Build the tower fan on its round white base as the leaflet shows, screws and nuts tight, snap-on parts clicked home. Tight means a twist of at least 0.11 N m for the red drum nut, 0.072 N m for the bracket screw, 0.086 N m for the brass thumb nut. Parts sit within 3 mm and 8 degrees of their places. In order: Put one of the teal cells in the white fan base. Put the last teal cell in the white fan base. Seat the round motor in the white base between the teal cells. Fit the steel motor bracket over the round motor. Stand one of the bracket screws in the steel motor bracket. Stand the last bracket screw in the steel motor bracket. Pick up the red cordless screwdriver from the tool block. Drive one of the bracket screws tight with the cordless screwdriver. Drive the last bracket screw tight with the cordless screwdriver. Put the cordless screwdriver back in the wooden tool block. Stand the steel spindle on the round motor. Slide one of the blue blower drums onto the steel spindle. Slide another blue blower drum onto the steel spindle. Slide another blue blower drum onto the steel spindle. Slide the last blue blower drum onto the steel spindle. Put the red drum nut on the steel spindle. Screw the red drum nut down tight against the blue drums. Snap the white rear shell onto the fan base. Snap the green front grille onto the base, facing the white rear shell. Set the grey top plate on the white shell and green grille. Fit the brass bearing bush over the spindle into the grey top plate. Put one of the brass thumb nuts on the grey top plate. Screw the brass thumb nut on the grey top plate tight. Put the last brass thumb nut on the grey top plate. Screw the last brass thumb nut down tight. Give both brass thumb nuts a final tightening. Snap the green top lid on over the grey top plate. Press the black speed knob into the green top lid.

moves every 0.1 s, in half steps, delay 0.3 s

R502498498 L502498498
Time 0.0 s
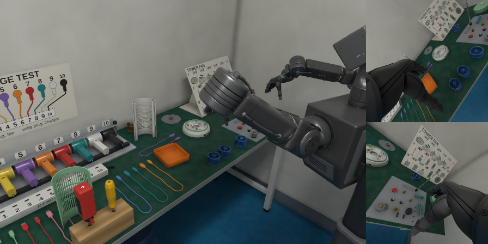C529 R623641576500600500456500590081t513490603i518589604m503590605r489590602l476588586e708610543 L544633496500600500544500410081t513510603i518411604m503410605r489410602l476412586e530568405

hold
Ri501500500r500491501l500498501
Rm501500500r500464495l502480506
Ri502500500m502500500r502447473l505455497
Rr502457456l506449473
Rl503469461
Rr501497482l502490471
Rl500500487
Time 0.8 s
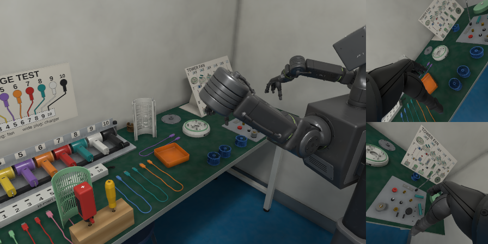C529 R623641576500600500456500590081t513490603i519589604m504590605r489552595l478565591e708610543 L544633496500600500544500410081t513510603i518411604m503410605r489410602l476412586e530568405

Rr500501496l501500495
R500496498 L500496498
R500490498r500500498e498490500 L500490498e500490502
R500478498r500500499e498478500 L500478498e500478502
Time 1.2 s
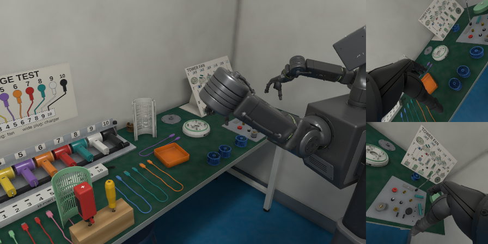C529 R623641576500600500456500590081t513489603i520589604m505590605r492533559l482532553e708610543 L544633496500600500544500410081t513510603i518411604m503410605r489410602l476412586e530568405

R502464498e500466500 L502464498e500464504
R502452498e498456500 L502452498e500454502
R502440498e498448500 L502440498e502448500
R502438498e498446500 L502438498e502446500
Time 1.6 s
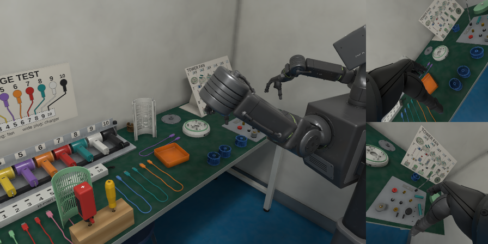C529 R623640576500600500456500590081t513489603i520589604m505590605r492534556l482533550e708608543 L544632496500600500544500410081t513510603i518411604m503410605r489410602l476412586e530567405

R502440498e498446500 L500442498e502446500
R502444498e498448500 L500444498e500446502
R500446498e498448500 L500446498e500446502
R500444498e498448500 L502444498e500446502
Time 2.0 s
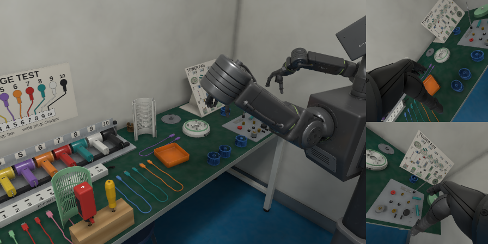C529 R623632576500600500456500590081t513489603i520589604m505590605r492534556l482533550e708600543 L544624496500600500544500410081t513510603i518411604m503410605r489410602l476412586e531559405

R500446498e498448500 L502446496e500446502
R502444498e498446500 L502444496e500444502
R502446498e500446500 L502446498e500444504
R502446498e500448500 L502446498e500446504
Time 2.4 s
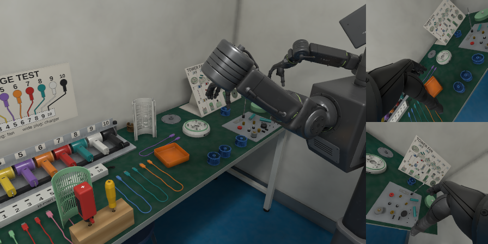C529 R623622576500600500456500590081t513489603i520589604m505590605r492534556l482533550e708592543 L544614496500600500544500410081t513510603i518411604m503410605r489410602l476412586e531551405

R502448498e498448500 L502448498e500446504
R502446498e498448500 L500446498e500446502
R502446498e498448500 L500446498e500446504
R502446498e498446500 L500446498e500446502
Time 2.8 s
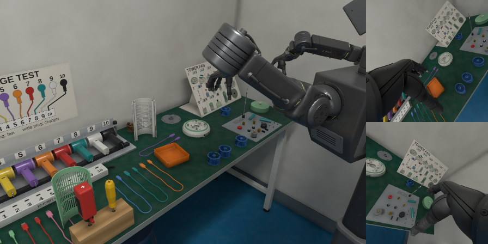C529 R623613576500600500456500590081t513489603i520589604m505590605r492534556l482533550e708583543 L544605496500600500544500410081t513510603i518411604m503410605r489410602l476412586e531542405

R502444498e498448500 L502444498e500446502
R502444498e498448500 L502446498e500446502
R500446498e498448500 L502446498e500446504
R500448498e498448500 L502446498e500446504
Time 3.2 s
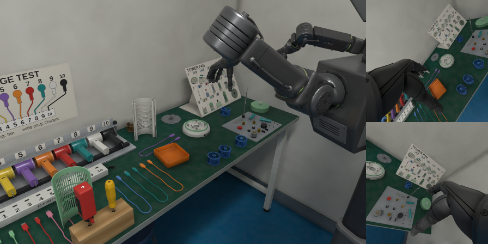C529 R623605576500600500456500590081t513489603i520589604m505590605r492534556l482533550e708574543 L544597496500600500544500410081t513510603i518411604m503410605r489410602l476412586e531533405

R500448498e498448500 L502448496e500446504
R502446498e498448500 L502446496e500446502
R502446498e498448500 L502446496e500446502
R502450498e500450500 L500450498e497448506
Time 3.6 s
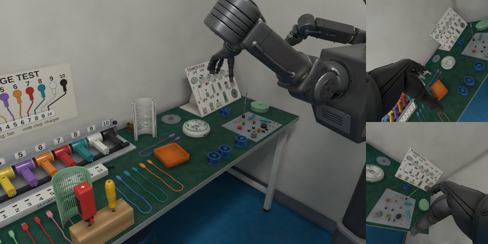C529 R623596576500600500456500590081t513489603i520589604m505590605r492534556l482533550e708566543 L544588496500600500544500410081t513510603i518411604m503410605r489410602l476412586e531525405

R502460498e500454500 L500460498e495450507
R502474498e500468500 L502474498e497464508
L502486498
hold
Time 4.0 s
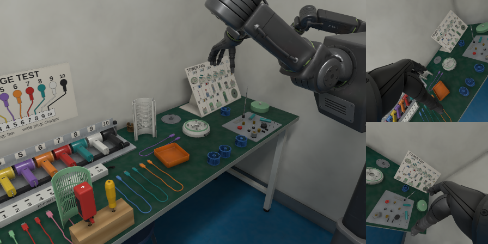C529 R623588576500600500456500590081t513489603i520589604m505590605r492534556l482533550e708557543 L544580496500600500544500410081t513510603i518411604m503410605r489410602l476412586e531516405

hold
hold
B504501504
B513504513
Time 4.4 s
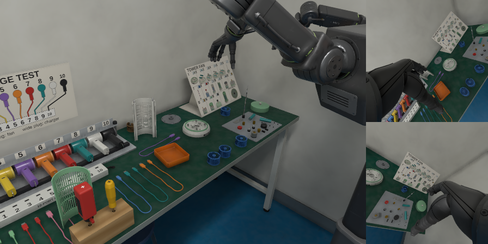C529 R623585576500600500456500590081t513489603i520589604m505590605r492534556l482533550e708553543 L544577496500600500544500410081t513510603i518411604m503410605r489410602l476412586e530512405

B524508523
B533511532
B540513539
B545515544
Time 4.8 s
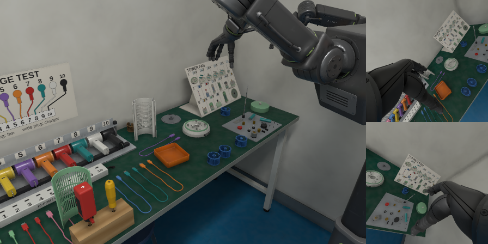C529 R618584577500600500454500589081t513489603i520589604m505590605r492534556l482533550e704553546 L541576495500600500546500411081t513510603i518411604m503410605r489410602l476412586e529512405

B547517546
B547517546
B544515543
B539513538
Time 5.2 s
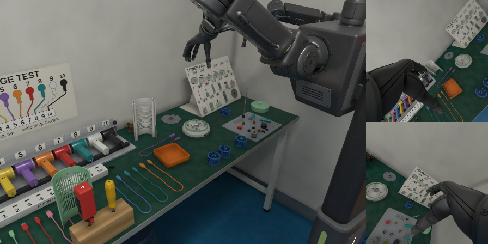C529 R585585587500600500443500582081t513489603i520589604m505590605r492534556l482533550e678553564 L519577496500600499557499418081t513510603i518411604m503410605r489410602l476412586e520512405

B531510531
B522507522
B511503511
hold
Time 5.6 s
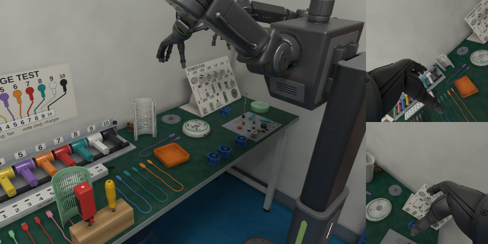C529 R554585591500600500434500575081t513489603i520589604m505590605r492534556l482533550e646553581 L499577493500600500566500425081t513510603i518411604m503410605r489410602l476412586e510512402

hold
hold
hold
hold
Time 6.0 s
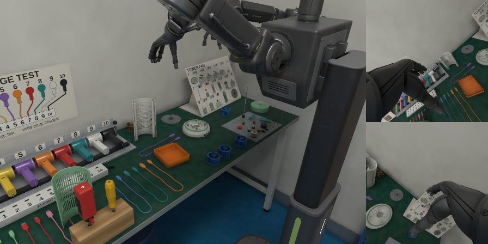C529 R544585591500600500431500572081t513489603i520589604m505590605r492534556l482533550e636553586 L493577491500600500569500427081t513510603i518411604m503410605r489410602l476412586e507512400

hold
hold
hold
hold
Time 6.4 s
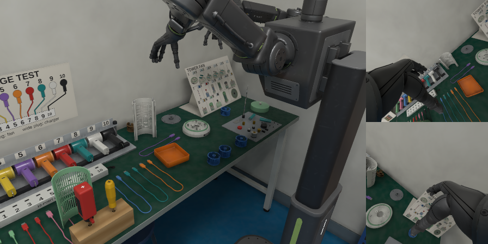C529 R544585591500600500431500572081t513489603i520589604m505590605r492534556l482533550e635553586 L493577491500600500569499427081t513510603i518411604m503410605r489410602l476412586e507512401

R502500496498500502500
R493506489491500505500
R479514475480502512500
R467520456465506522500
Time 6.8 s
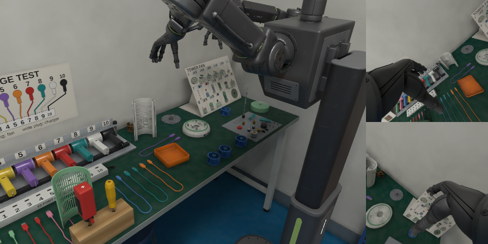C529 R545584591500600500431500573081t513489603i520589604m505590605r492534556l482533550e635553586 L493576491500600500569500427081t513510603i518411604m503410605r489410602l476412586e507512401

R453522434446510532500e492530499
R442522413425516539500e490536499
R430514395404524547500
R423500386381534550500
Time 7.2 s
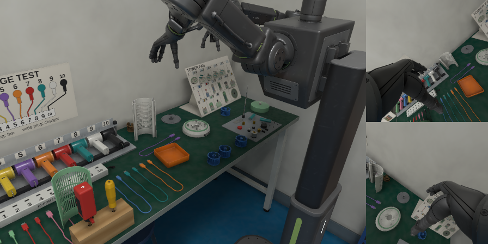C529 R540587586492599487432504573081t513489603i520589604m505590605r492534556l482533550e635555586 L493577491500600500569500427081t513510603i518411604m503410605r489410602l476412586e507512401

R419480386357544552500e489572491
R421458400333552549500e492582485
R426436431310562544500e496590479
R436424478286568539500e499602472
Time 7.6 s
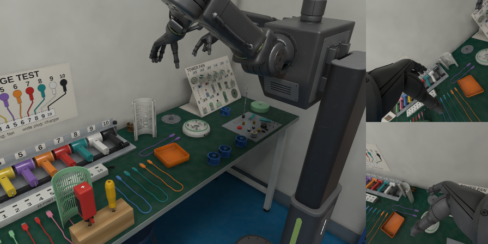C529 R528588568465574443439528574081t513489603i520589604m505590605r492534556l482533550e633562585 L493577491500600500569500427081t513510603i518411604m503410605r489410602l476412586e507512401

R451430539267574533500
R471458605247578529500
R499512665231580527500
R534584707220584531500e526620437
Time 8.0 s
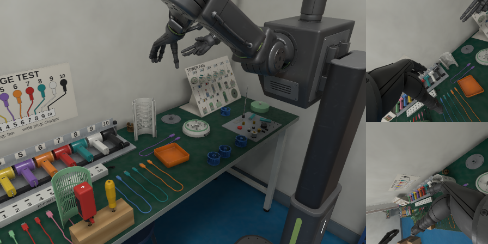C529 R514576557432484429446577534081t513489603i520589604m505590605r492534556l482533550e631576582 L493577491500600500569500427081t513510603i518411604m503410605r489410602l476412586e507512401

R576672722213594539500e535620426
R625756706216608549500e542614416
R676828662226628556500e549606407
R728874599242652556500e552598397
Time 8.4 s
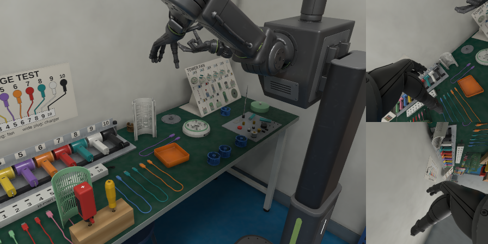C529 R513576586430441539430550450081t513489603i520589604m505590605r492534556l482533550e634593575 L493577491500600500569500427081t513510603i518411604m503410605r489410602l476412586e507512401

R772876536268672541500e553588391
R774816496309658514500e540574398
R737720488356614491500e522556416
R685628504397560486500e503538438
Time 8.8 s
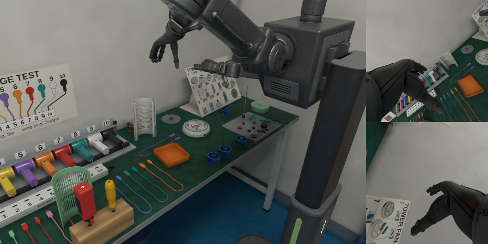C529 R543630615489550586405469506081t513489603i520589604m505590605r492534556l482533550e642611562 L493577491500600500569500427081t513510603i518411604m503410605r489410602l476412586e507512401

R642566523428518492500e491528455
R619536534449496502500e488520464
R607526533465486510500e488518468
R600524526476482517500e489516471
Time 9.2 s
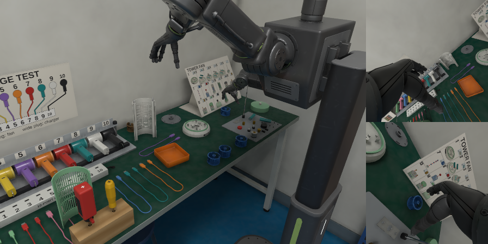C529 R580667613525595519430504571081t513489603i520589604m505590605r492534556l482533550e648621547 L493577491500600500569500427081t513510603i518411604m503410605r489410602l476412586e507512401

R593522517485482522500e493514473
R583522510491484523500e495512475
R576520505495488522500e495510477
R568520502500492520500e496510479
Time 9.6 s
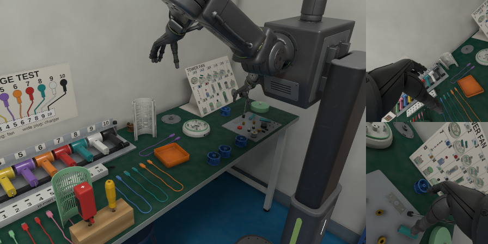C529 R597672618519598500424514564081t513489603i520589604m505590605r492534556l482533550e646624542 L493577491500600500569500427081t513510603i518411604m503410605r489410602l476412586e507512401

R568524504500494520500e502508482
R572526506499498524500e506506485
R572526506497500528500e509504489
R517504506498500504500t500501500m500499500e498500502 B500500500
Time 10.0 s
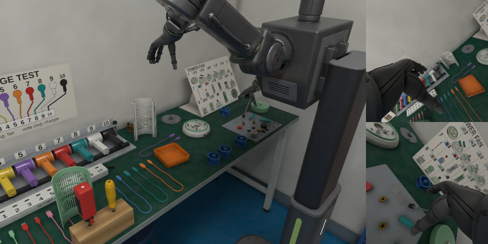C529 R604674618512599500418510557081t513489603i520589604m505590605r492534556l482532550e644626538 L490577490501600500569499428081t513510603i518411604m503410605r489410602l476412586e507512401

L527490507
R510502503
R510500499496504518500r500498500
hold
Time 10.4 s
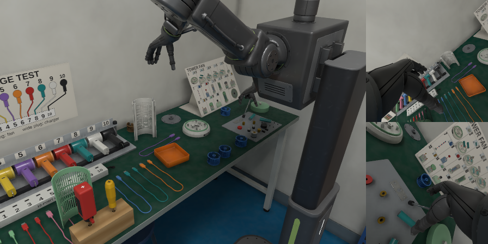C529 R605674619519598504417514554081t513490603i520589604m505589605r492535555l482532550e643626537 L490577490501600500569499428081t513510603i518411604m503410605r489410602l476412586e507510401

R512502499r500497499
Rr500497499
hold
hold
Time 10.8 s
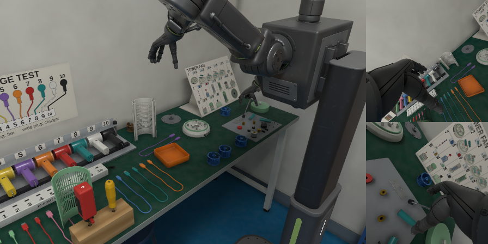C529 R605674619519598503417514554081t513491603i520589604m505589605r491535556l482533550e643626537 L492577491501600500569499428081t513510603i518411604m503410605r489410602l476412586e507512400

Rr501497500
hold
hold
hold
hold
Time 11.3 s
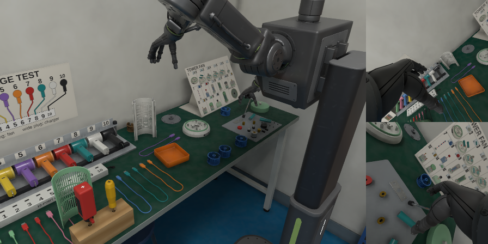C529 R605674619517598502417513554081t513491603i520589604m505589605r491534556l482532550e642626537 L492577490500600500569500428081t513510603i518411604m503410605r489410602l476412586e507512400

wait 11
Rr501498500
hold
hold
hold
hold
Rr500498500
hold
hold
hold
hold
hold
Rr500499500
hold
hold
R512502499
R506500499
R502498500
R498496500
R494494499r500499500
R492494499
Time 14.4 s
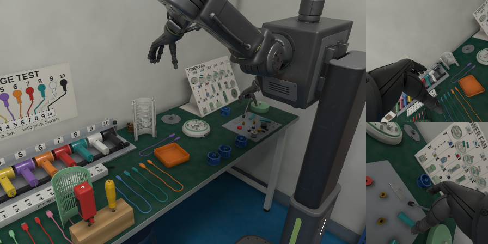C529 R604674619516599502417513554081t513491603i520589604m505589605r492534556l482533550e642626537 L492577490500600500569500428081t513510603i518411604m503410605r489410602l476412586e507512400

R490492499
R488492499r500501500
R486492498
R486492498
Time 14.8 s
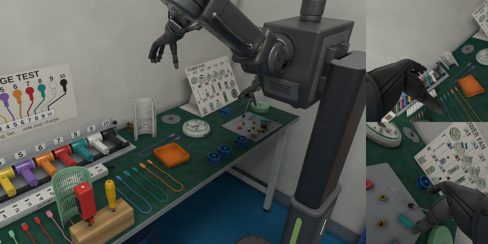C529 R603673618515599501417511555081t513491603i520589604m505589605r492533556l482533550e642626537 L492577491500600500569500428081t513510603i518411604m503410605r489410602l476412586e507512400

R486492498
R486492498
R490494497
R494496497
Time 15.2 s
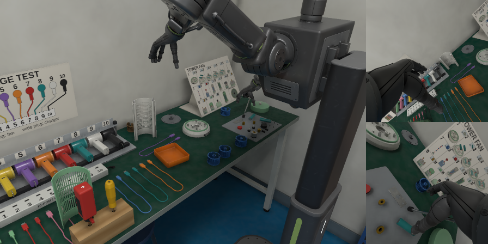C529 R601672618512599501417510555081t513491603i520589604m505589605r492533556l482533550e640626537 L493577491500600500569500428081t513510603i518411604m503410605r489410602l476412586e507512400

hold
hold
hold
hold
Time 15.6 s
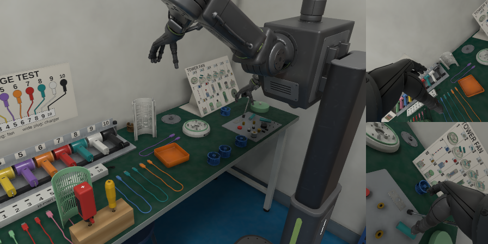C529 R599671618512599501417509555081t513491603i520589604m505589605r492533556l482533550e639626537 L492577491500600500569500428081t513510603i518411604m503410605r489410602l476412586e507512400

hold
hold
R504498498
hold
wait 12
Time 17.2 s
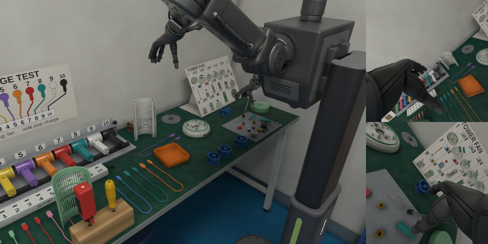C529 R599671618512599501417509555081t513491603i520589604m505589605r492533556l482533550e640626537 L492577491500600500569500428081t513510603i518411604m503410605r489410602l476412586e507512400

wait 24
R496482496
R491464495
R489448495500502502500e505496505
R488440497500504502500e519492512
R494428497501510506500e536488518
R500418500501514510500e550486522
R508408503500520514500e559480525
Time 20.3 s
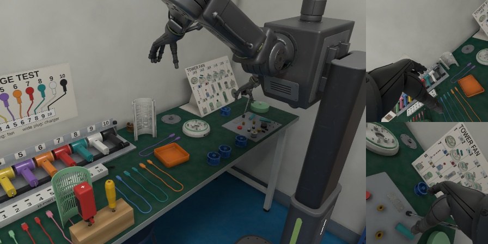C529 R598667617512599501417509555081t513491603i520589604m505589605r492533556l482533550e640626537 L492577491500600500569500428081t513510603i518411604m503410605r489410602l476412586e507512400

R515406506498522516500e565474530
R529412513498520516500e570466534
R540426521499516512500e576458539
R551442530e579448544
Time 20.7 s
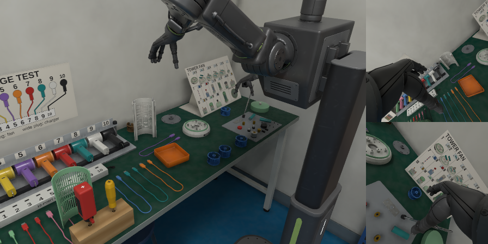C529 R597654618507600501421505561081t513491603i520589604m505589605r492534556l482533550e647624540 L492577491500600500569500428081t513510603i518411604m503410605r489410602l476412586e507512400

R554454535e577442543
R543470527e557456533
Re530474518
hold
